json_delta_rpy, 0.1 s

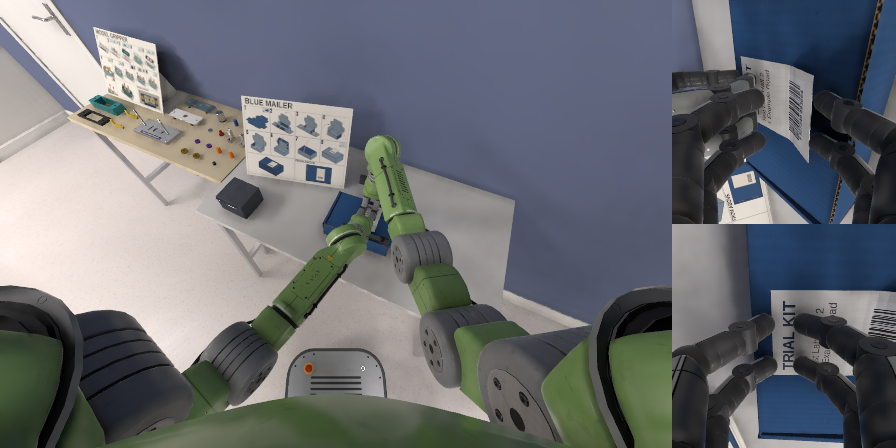R 621 -127 88, 4 -1 -100, -94 34 -4, 12, tips 18 -14 146, 18 15 146, -18 15 147, -18 -13 147. L 535 -97 104, 66 -29 -70, -64 28 -72, 35, tips 18 28 146, 18 -22 146, -18 -22 147, -18 28 147. Base. Head 0 58. Camera 101 -1 797, 53 0 -85, 0 -100 0

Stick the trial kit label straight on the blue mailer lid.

{"right": {"grip": 0.11}, "left": {"position": {"x": -1.3, "y": 0.3, "z": 0.3}, "grip": 0.19, "thumb": {"thumb_x": 0.0, "thumb_y": -5.9, "thumb_z": -0.4}, "index": {"index_x": 0.0, "index_y": 7.2, "index_z": -2.0}, "middle": {"middle_x": 0.0, "middle_y": 7.3, "middle_z": -2.0}, "ring": {"ring_x": 0.0, "ring_y": -8.8, "ring_z": -1.1}}}
